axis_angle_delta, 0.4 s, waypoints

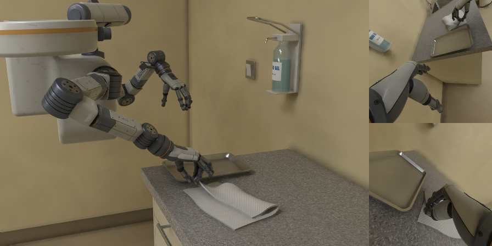R 284 -351 41, 27 -1 -96, 96 1 27, 0, tips 20 38 125, 21 52 123, 5 49 121, -12 95 122, -27 94 107. L 370 119 171, 1 0 -100, -52 85 -1, 96, tips 15 12 123, 21 -106 124, 4 -106 125, -13 -107 122, -28 -104 102. Camera -112 -1451 532, 31 92 -26, 95 -32 -1

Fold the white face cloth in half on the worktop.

right position: -0.2 0.1 -0.9; rotation: -0.19 0.70 0.69 0.1; gripper: 0.0; thumb: 0.0 0.4 -0.1; index: -0.1 -0.5 -0.2; middle: 0.0 0.0 0.1; ring: 0.0 0.0 0.0; little: 0.0 0.0 0.0
left position: 0.0 0.0 0.0
